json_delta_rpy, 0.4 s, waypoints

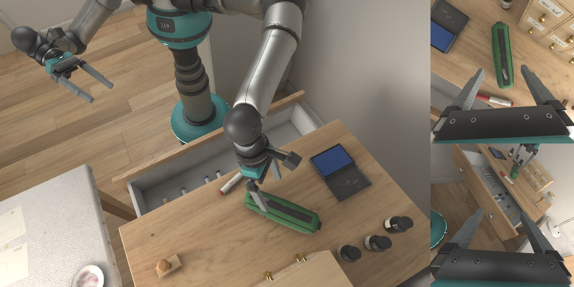R 379 -82 324, 18 86 -47, 91 4 42, 80. L 503 456 273, 16 38 -91, 98 -13 11, 80. Camera 688 426 858, -41 -21 -89, -32 94 -8

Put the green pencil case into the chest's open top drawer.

{"right": {"position": {"x": 0.2, "y": 0.0, "z": -9.3}}, "left": {"position": {"x": 0.2, "y": 0.1, "z": -0.5}, "rotation": {"roll": 0.1, "pitch": 0.0, "yaw": 0.0}}}
